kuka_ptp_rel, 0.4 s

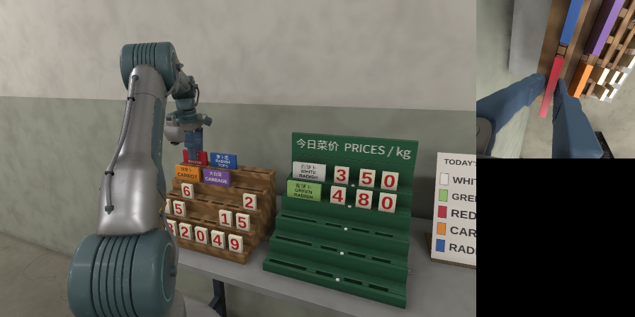R joints -26 43 66 -2 68 -63, 654 295 219, 6 0 -100, -100 2 -6, 20. Torso joints 138. Base. Camera -222 -318 593, 84 42 -35, 42 -90 -6

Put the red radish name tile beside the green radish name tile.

PTP_REL {A1 -0.10, A2 -0.25, A3 0.44, A4 -0.29, A5 -0.53, A6 0.21}
GRIP(0.0)
